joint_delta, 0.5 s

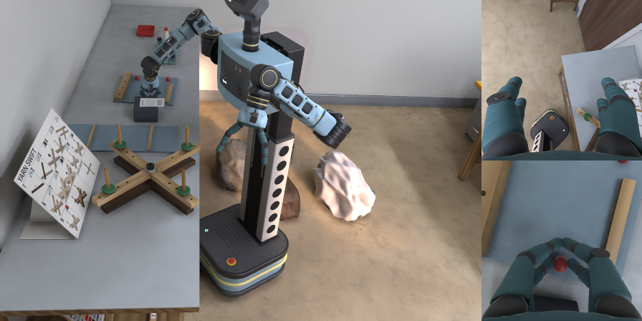R joints 88 113 -124 114 -129 70 35, 211 -588 39, -13 -40 -91, -95 32 0, 0, tips 19 -5 131, 19 7 131, -19 16 131, -19 -20 131. L joints 135 90 -94 114 -97 110 -23, 402 469 436, 42 24 -88, 73 -67 16, 112, tips 19 66 131, 19 -66 131, -19 -66 131, -19 66 131. Torso joints 753. Base. Camera 1019 1271 1196, -48 -63 -61, -83 56 7

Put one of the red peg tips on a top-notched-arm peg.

R513547626629536639440500t500502499i500495498m500495498r500505498 L499501499501500499500500 B500500500
